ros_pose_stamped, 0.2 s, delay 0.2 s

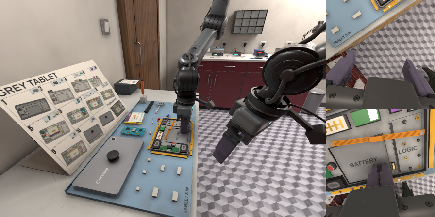R 212 -3 26, 0 0 -100, -20 -98 0, 7. L 110 214 138, 18 -21 -96, -77 -64 0, 94. Base. Camera 254 511 395, 7 -88 -47, -100 -8 -1
right_pose: {position: {x: 0.2116, y: -0.0034, z: 0.0264}, orientation: {x: 0.995, y: -0.102, z: 0.000, w: 0.002}}
right_gripper: {position: 0.0066}
left_pose: {position: {x: 0.1095, y: 0.2138, z: 0.1375}, orientation: {x: 0.896, y: -0.421, z: 0.127, w: 0.060}}
left_gripper: {position: 0.0935}
base: {forward: 0.0000, left: 0.0000, turn_left: 0.000}

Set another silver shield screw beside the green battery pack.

right_pose: {position: {x: 0.2285, y: -0.0152, z: 0.0510}, orientation: {x: 0.999, y: -0.047, z: 0.000, w: 0.000}}
right_gripper: {position: 0.0062}
left_pose: {position: {x: 0.1096, y: 0.2135, z: 0.1377}, orientation: {x: 0.896, y: -0.421, z: 0.127, w: 0.060}}
base: {forward: 0.0001, left: 0.0000, turn_left: 0.000}
